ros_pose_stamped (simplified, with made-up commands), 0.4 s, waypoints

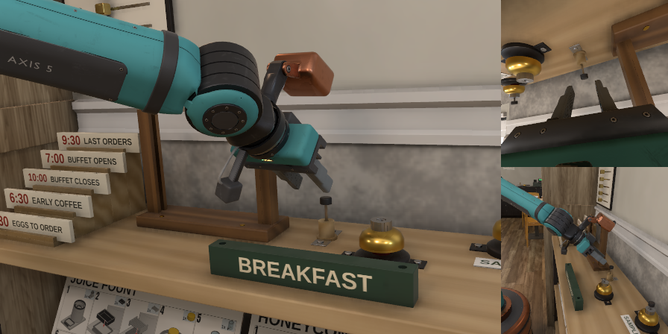R 711 -189 958, 76 9 -64, -12 99 0, 40. Camera 151 -645 1129, 68 70 -20, 71 -71 -7
pose: {position: {x: 0.7109, y: -0.1891, z: 0.9581}, orientation: {x: -0.055, y: 0.903, z: 0.025, w: 0.425}}
gripper: {position: 0.0396}

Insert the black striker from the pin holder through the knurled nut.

pose: {position: {x: 0.7529, y: -0.1836, z: 0.9231}, orientation: {x: -0.059, y: 0.903, z: 0.027, w: 0.424}}
